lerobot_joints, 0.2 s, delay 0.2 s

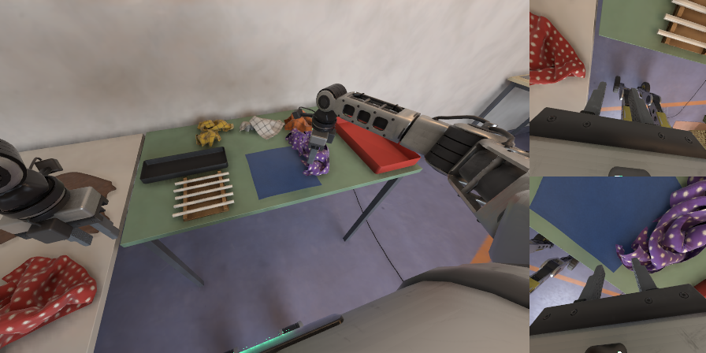R joints 62 47 -65 75 72 -85 -30, 527 -325 914, 5 3 -100, 81 -59 3, 48. L joints 90 66 -98 122 85 -83 56, 366 259 982, 1 0 -100, -1 -100 0, 40. Torso joints 476. Base. Head -17 49. Camera 115 -23 1346, 63 -19 -75, -29 -96 0
{"right_j1.pos": 62.0, "right_j2.pos": 47.3, "right_j3.pos": -65.0, "right_j4.pos": 74.7, "right_j5.pos": 71.5, "right_j6.pos": -85.0, "right_j7.pos": -30.3, "right_grip.pos": 43, "left_j1.pos": 90.2, "left_j2.pos": 65.9, "left_j3.pos": -98.4, "left_j4.pos": 121.9, "left_j5.pos": 85.5, "left_j6.pos": -82.7, "left_j7.pos": 56.0, "left_grip.pos": 36, "t1.pos": 475.7, "forward.pos": 0.0, "left.pos": 0.0, "turn_left.pos": 0.0, "pan.pos": -17.1, "tilt.pos": 48.6}

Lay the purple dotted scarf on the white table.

{"right_j1.pos": 62.0, "right_j2.pos": 45.0, "right_j3.pos": -67.0, "right_j4.pos": 71.5, "right_j5.pos": 71.2, "right_j6.pos": -84.6, "right_j7.pos": -47.5, "right_grip.pos": 46, "left_j1.pos": 90.2, "left_j2.pos": 65.8, "left_j3.pos": -98.4, "left_j4.pos": 121.9, "left_j5.pos": 85.5, "left_j6.pos": -82.7, "left_j7.pos": 56.0, "left_grip.pos": 36, "t1.pos": 475.7, "forward.pos": -0.3, "left.pos": 0.0, "turn_left.pos": 0.0, "pan.pos": -17.0, "tilt.pos": 48.6}
